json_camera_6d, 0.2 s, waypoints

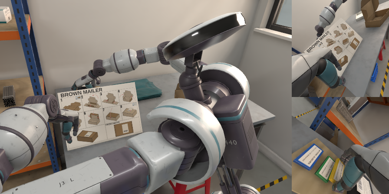R -436 -22 1449, -12 69 72, -99 -2 -14, 82, tips 21 5 154, 30 110 155, 6 105 154. L -326 172 909, -5 87 50, -15 49 -86, 13, tips 22 -34 153, 23 -82 155, 9 -54 93. Base. Camera 800, 6 -86 -51
{"right": {"position": [-0.436, -0.022, 1.449], "rotation": [0.082, 0.724, -0.684, -0.990, -0.022, -0.142], "gripper": 0.082, "thumb": [0.021, 0.005, 0.154], "index": [0.030, 0.110, 0.155], "middle": [0.006, 0.105, 0.154]}, "left": {"position": [-0.326, 0.172, 0.909], "rotation": [0.987, 0.115, -0.109, -0.151, 0.486, -0.861], "gripper": 0.013, "thumb": [0.022, -0.034, 0.153], "index": [0.023, -0.082, 0.155], "middle": [0.009, -0.054, 0.093]}, "base": [0.000, 0.000, 0.000]}

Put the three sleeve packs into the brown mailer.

{"right": {"position": [-0.432, -0.002, 1.424], "rotation": [0.049, 0.721, -0.691, -0.993, -0.038, -0.110], "gripper": 0.067, "thumb": [0.022, 0.023, 0.154], "index": [0.029, 0.096, 0.155], "middle": [0.006, 0.103, 0.153]}, "left": {"position": [-0.326, 0.172, 0.908], "rotation": [0.988, 0.115, -0.107, -0.149, 0.485, -0.862], "gripper": 0.013, "thumb": [0.022, -0.035, 0.153], "index": [0.023, -0.082, 0.155], "middle": [0.009, -0.054, 0.093]}, "base": [0.000, 0.000, 0.000]}
